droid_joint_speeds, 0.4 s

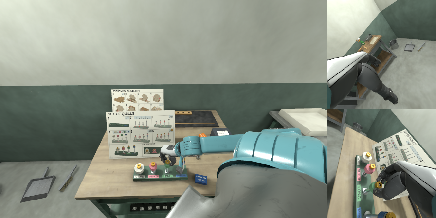R joints -25 62 -11 129 18 -50 47, 311 -324 955, -1 0 -100, 100 9 -1, 22, tips 16 27 124, 24 63 125, 7 65 125. L joints 38 119 -38 135 71 -56 71, 329 461 1231, 1 0 -100, -87 -50 -1, 96, tips 15 12 123, 21 -106 124, 4 -106 125. Torso joints 469. Base. Head -46 36. Camera 86 -62 1541, 56 -58 -59, -72 -70 0

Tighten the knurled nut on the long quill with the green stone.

[0.33, 0.57, -0.47, -0.24, 0.81, 0.81, -0.93, 0.75, 0.000, 0.000, 0.000, 0.000, 0.009, 0.000, 0.000, 0.003, 0.000, 0.01, 0.01, -0.01, 0.01, 0.00, 0.01, 0.00, 0.00, 0.000, 0.000, 0.000, 0.000, 0.000, 0.000, 0.000, 0.000, 0.000, 0.000, 0.000, 0.000, 0.000, 0.00, 0.00]
